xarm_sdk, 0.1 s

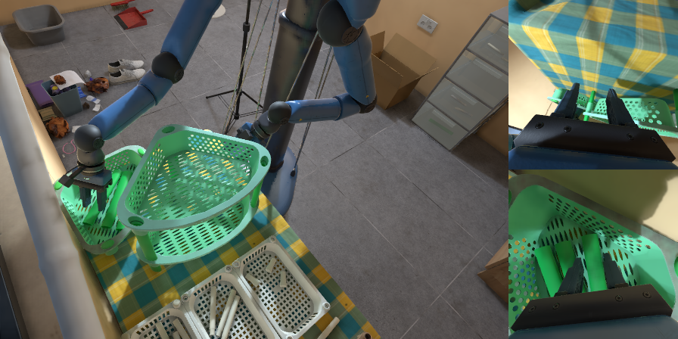R 734 -59 43, 36 22 -91, 52 -86 0, 38. L 310 106 83, 61 -28 -74, 28 95 -13, 50. Base. Camera 805 532 922, -49 -32 -81, -68 72 13
right.set_servo_cartesian([733.9, -59.3, 42.8, -179.8, -24.6, 31.1])
right.set_gripper_position(344)
left.set_servo_cartesian([309.7, 106.2, 82.6, -170.4, 41.1, 169.7])
left.set_gripper_position(455)
base.move(0.0, 0.0, 0.0)

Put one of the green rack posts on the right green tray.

right.set_servo_cartesian([734.3, -58.9, 31.6, -179.9, -24.8, 31.1])
left.set_servo_cartesian([309.5, 106.0, 82.7, -170.4, 41.1, 169.7])
base.move(-0.1, -0.2, 0.0)
